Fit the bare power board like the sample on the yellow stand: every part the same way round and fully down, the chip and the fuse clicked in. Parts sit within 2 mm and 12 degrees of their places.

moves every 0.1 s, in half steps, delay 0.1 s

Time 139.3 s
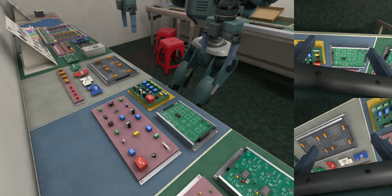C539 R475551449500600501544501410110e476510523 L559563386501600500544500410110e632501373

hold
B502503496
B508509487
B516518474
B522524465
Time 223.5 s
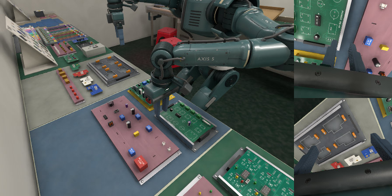C539 R462564448500600501530501404110e475523520 L503599351500600501420501440025e575538342

L417518440
L433520451
L455524467
L476520481
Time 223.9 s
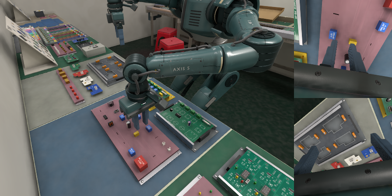C539 R462564448500600501530501404110e475523520 L488603339500600501420501440025e561540345

hold
L499502498500500500500
hold
hold
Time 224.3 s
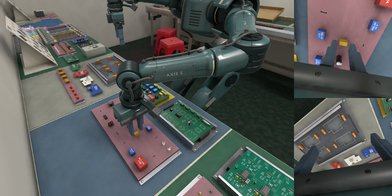C539 R462564448500600501530501404110e475523520 L486605337500600501420501440025e559540346

L500508500
L500516500
L500518500
L500514500
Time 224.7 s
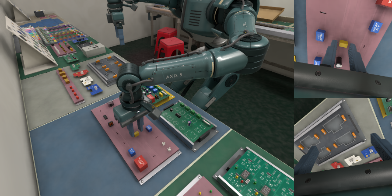C539 R462564448500600501530501404110e475523520 L486607337500600501420501441025e559541346

L500510500
L500506500
hold
hold
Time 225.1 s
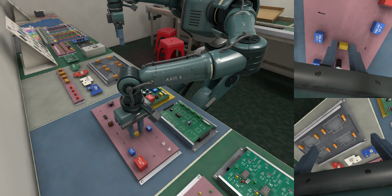C539 R462564448500600501530501404110e475523520 L486609337500600501420501441025e559542346

hold
L500500500500500500485
hold
hold
hold
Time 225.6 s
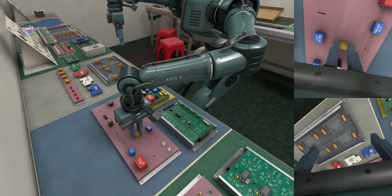C539 R462564448500600501530501404110e475523520 L486609337500600501420501441017e559542346

L500494500
L502482499
L507470500500504500500
L517468502500512500500
L535470504500528500500
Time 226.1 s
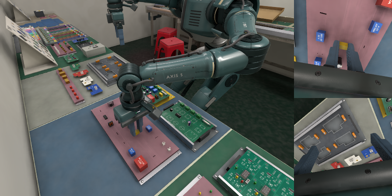C539 R462564448500600501530501404110e475523520 L487604337500600500418501442017e561540345

L561472504500546500500
L580478507500562500500
L593488507502570499500
L596496508502572499500
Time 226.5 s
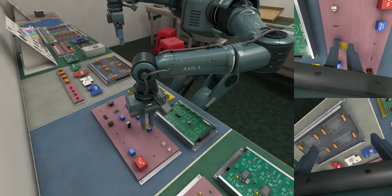C539 R462564448500600501530501404110e475523520 L500599339500600500403500475017e577538342

L596498508502574499500
L596500508500574500500
L596500508500574500500
L596500508502574499500
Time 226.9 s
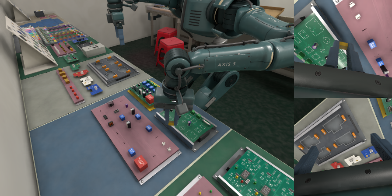C539 R462564448500600501530501404110e475523520 L521599341501600500404500529017e598535343

L596500508502574499500
L586502508502566499500e581490521
L570504507500554497500e563496520
L546510505500538500500e543498517
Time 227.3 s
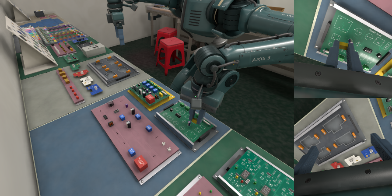C539 R463564448500600501529501404110e475523520 L540599343501600501430500572017e615533348

L524516502500520500500
L510522500
L502524499
L499518498500500500500
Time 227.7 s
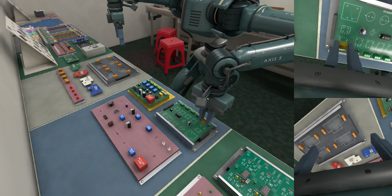C539 R462564448500600501530501404110e475523520 L545602343502600501441500580017e617533349

hold
hold
hold
L500502500498500501500
L498504501497500502500
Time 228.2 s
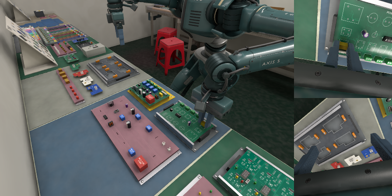C539 R462564448500600501530501404110e475523520 L545604343502600501441500581017e617533349

L498506501
L500508500
L499508498
L499506498
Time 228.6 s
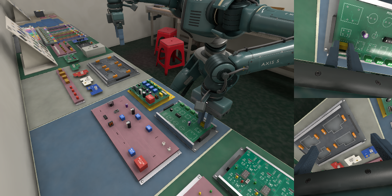C539 R462564448500600501530501404110e475523520 L545605343501600500441501581017e617533349

L500504500
hold
hold
L500502500500500500510
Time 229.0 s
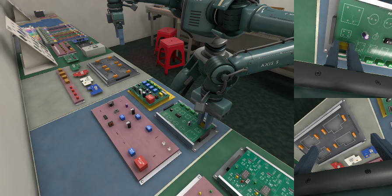C539 R462564448500600501530501404110e475523520 L545606343501600499441501581017e617533349

L500502500500500500508
hold
hold
L500492500
L500482500
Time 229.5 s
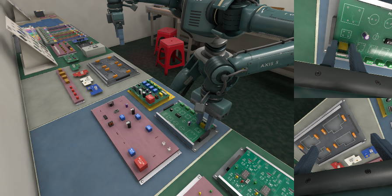C539 R462564448500600501530501404110e475523520 L545606343501600499441501581025e617533349

L494474502
L482472506
L460474513
L434478522
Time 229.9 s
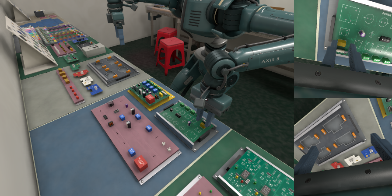C539 R462564448500600501530501404110e475523520 L542601344501600499441501580025e614533347

L413486528
L400492530
L396498531
L394500532502500499500e390508487
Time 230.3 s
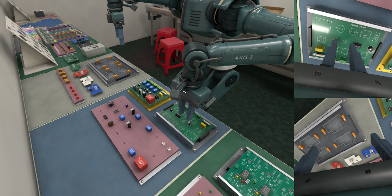C539 R462564448500600501530501404110e475523520 L523598349501600499441501581025e594536342

L394500532
L394498532
L395500534
L395500534
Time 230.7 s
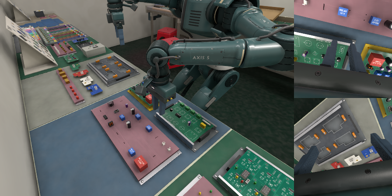C539 R462564448500600501530501404110e475523520 L500598356502600500441501581025e570538343

L397506533
L396512531
L400520530e404504545
L404524529
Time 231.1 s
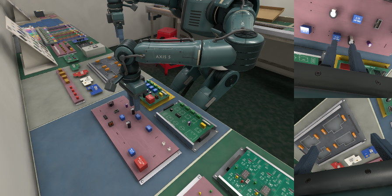C539 R462564448500600501530501404110e475523520 L478600363502600500441501580025e548540351

L422526523
L449528516
L472522506
hold
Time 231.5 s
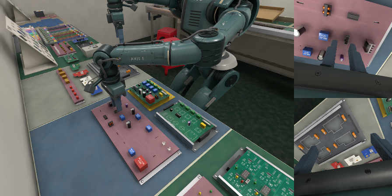C539 R462564448500600501530501404110e475523520 L464606367502600500441501581025e537542359

hold
hold
hold
L501508502501500502491
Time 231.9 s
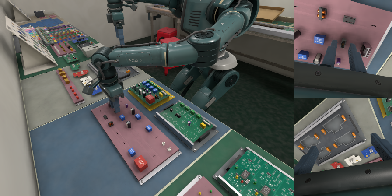C539 R462564448500600501530501404110e475523520 L463606367502600500441501581025e537542359

L501516502
L501516502
L498510501
L500506500
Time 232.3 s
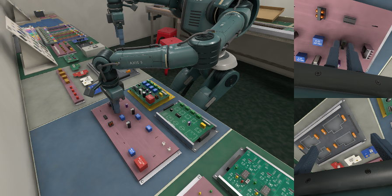C539 R462564448500600501530501404110e475523520 L463609367501600500441500581016e537544359

L500506500
hold
hold
hold
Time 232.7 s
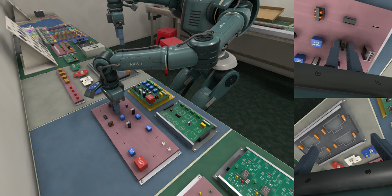C539 R462564448500600501530501404110e475523520 L463610367501600500441500581016e537544359

L500500500500500500484
hold
hold
hold
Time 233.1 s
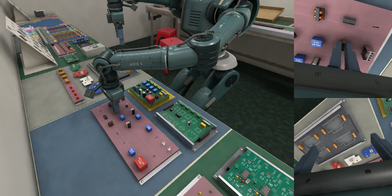C539 R462564448500600501530501404110e475523520 L463610367501600500441500581008e537544359

L500492500
L500480500
L504472499500494500500
L510468500500482500500
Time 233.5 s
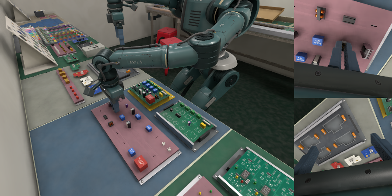C539 R462564448500600501530501404110e475523520 L463607367501600500439500580008e537543358

L520470497500462500500
L532474493500440500500
L544480492500422500500e543488470
L550486493500410500500e547486469
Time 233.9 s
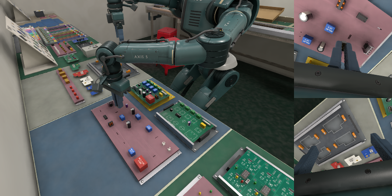C539 R462564448500600501530501404110e475523520 L470601366500600500413500549008e544540353

L552492493502404499500
L551498491502402499500
L551500491500402500500
L554502492499400498500
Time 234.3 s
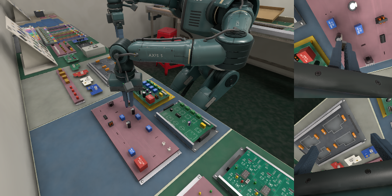C539 R462564448500600501530501404110e475523520 L481600365500600500402500481008e554540348

L554500492502402499500
L551500491502402499500e545494483
L553500490500400500500
L551500491500402500500
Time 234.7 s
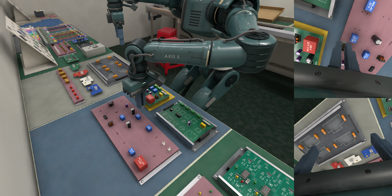C539 R462564448500600501530501404110e475523520 L492600363500600499439500421008e565539344

L554502492500402500500
L551500491502402499500
L551500491502402499500
L551500491500404500500
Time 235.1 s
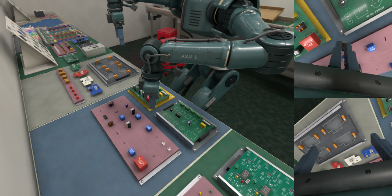C539 R462564448500600501530501404110e475523520 L503600362500600500507500400008e576539342

L547502492500414500500
L538504494501428502500
L525510496501450502500
L513516498500474500500
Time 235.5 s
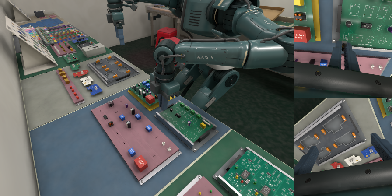C539 R462564448500600501530501404110e475523520 L511600360499600500556500417008e584539342

L506522501500490497500
L500522500
L500518500
hold
